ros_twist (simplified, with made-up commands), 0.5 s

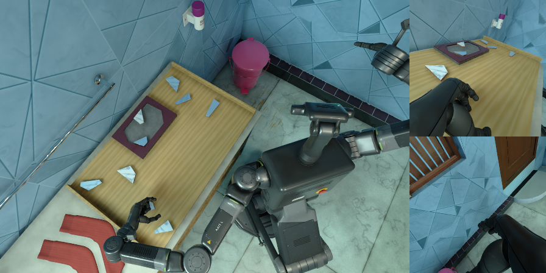R 382 -376 368, 80 -5 -59, -28 -92 -29, 96, tips 15 -12 123, 21 106 124, 4 106 125, -13 107 122, -28 104 102. L 94 606 67, 1 -73 -68, -100 -4 2, 36, tips 15 -11 124, 15 -82 126, 6 -43 74, -10 -40 66, -22 -39 59. Base. Camera -20 391 1103, 33 -8 -94, -30 -95 -3

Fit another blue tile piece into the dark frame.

right_twist: {linear: {x: 0.000, y: 0.000, z: 0.000}, angular: {x: 0.00, y: 0.00, z: 0.00}}
right_gripper: {position: 0.096}
right_thumb: {thumb_x: 0.000, thumb_y: 0.000, thumb_z: 0.000}
right_index: {index_x: 0.000, index_y: 0.000, index_z: 0.000}
right_middle: {middle_x: 0.000, middle_y: 0.000, middle_z: 0.000}
right_ring: {ring_x: 0.000, ring_y: 0.000, ring_z: 0.000}
right_little: {little_x: 0.000, little_y: 0.000, little_z: 0.000}
left_twist: {linear: {x: -0.150, y: -0.003, z: -0.033}, angular: {x: 0.16, y: -0.04, z: 0.14}}
left_gripper: {position: 0.037}
left_thumb: {thumb_x: 0.000, thumb_y: 0.000, thumb_z: 0.000}
left_index: {index_x: 0.000, index_y: 0.000, index_z: 0.000}
left_middle: {middle_x: 0.000, middle_y: 0.000, middle_z: 0.000}
left_ring: {ring_x: 0.000, ring_y: 0.000, ring_z: 0.000}
left_little: {little_x: 0.000, little_y: 0.000, little_z: 0.000}
cmd_vel: {linear: {x: 0.000, y: 0.000}, angular: {z: 0.000}}
